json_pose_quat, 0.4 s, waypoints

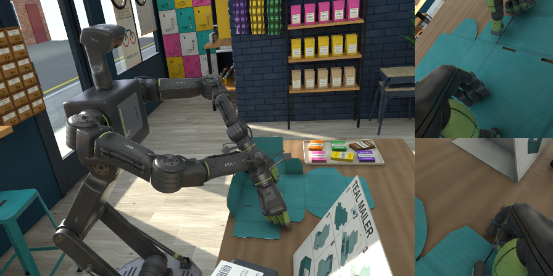R 652 -165 822, 32 24 -92, 25 -96 -16, 26, tips 16 18 106, 16 75 108, 6 44 75, -10 41 66, -21 39 59. L 563 11 837, 1 1 -100, -88 48 0, 48, tips 14 -15 125, 21 -78 125, 4 -78 125, -12 -78 122, -28 -80 109. Base. Camera 662 -1068 1523, -24 89 -40, 97 21 -12
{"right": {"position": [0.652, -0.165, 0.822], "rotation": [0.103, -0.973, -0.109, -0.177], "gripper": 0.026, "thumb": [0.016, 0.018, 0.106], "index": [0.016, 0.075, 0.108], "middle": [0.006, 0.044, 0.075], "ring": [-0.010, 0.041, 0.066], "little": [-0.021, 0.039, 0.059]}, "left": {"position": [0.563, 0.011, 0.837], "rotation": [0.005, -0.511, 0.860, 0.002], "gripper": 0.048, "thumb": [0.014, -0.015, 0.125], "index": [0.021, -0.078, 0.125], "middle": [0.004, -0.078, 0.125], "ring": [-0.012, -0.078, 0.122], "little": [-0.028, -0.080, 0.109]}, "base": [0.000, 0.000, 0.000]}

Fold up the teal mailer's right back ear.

{"right": {"position": [0.652, -0.156, 0.816], "gripper": 0.025, "middle": [0.006, 0.043, 0.075], "ring": [-0.010, 0.040, 0.066], "little": [-0.021, 0.039, 0.060]}, "left": {"position": [0.561, 0.013, 0.821], "rotation": [0.009, -0.517, 0.856, -0.001], "gripper": 0.033, "thumb": [0.019, -0.020, 0.125], "index": [0.021, -0.077, 0.125], "middle": [0.004, -0.077, 0.125], "ring": [-0.012, -0.077, 0.122]}, "base": [0.000, 0.001, 0.000]}
